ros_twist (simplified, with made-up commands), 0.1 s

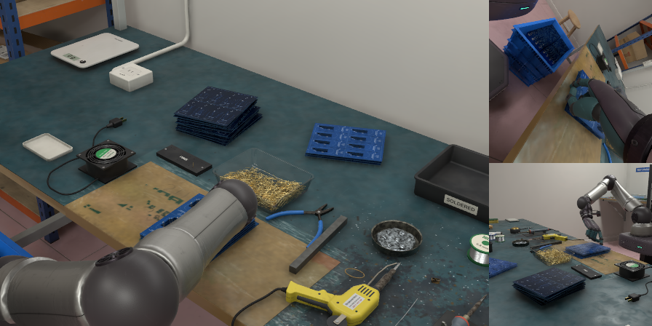R 386 -39 14, 26 2 -97, -7 100 1, 0, tips 33 78 94, 28 110 121, 5 40 64, -10 37 59, -22 38 54. Base. Camera -263 -746 821, 63 57 -53, 67 -74 -1

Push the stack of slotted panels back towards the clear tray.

twist: {linear: {x: 0.009, y: 0.004, z: 0.010}, angular: {x: 0.00, y: 0.00, z: 0.00}}
gripper: {position: 0.000}
thumb: {thumb_x: 0.000, thumb_y: 0.000, thumb_z: 0.000}
index: {index_x: 0.009, index_y: 0.002, index_z: -0.005}
middle: {middle_x: 0.000, middle_y: 0.000, middle_z: 0.000}
ring: {ring_x: 0.000, ring_y: 0.000, ring_z: 0.000}
little: {little_x: 0.000, little_y: 0.000, little_z: 0.000}
cmd_vel: {linear: {x: 0.000, y: 0.000}, angular: {z: 0.00}}
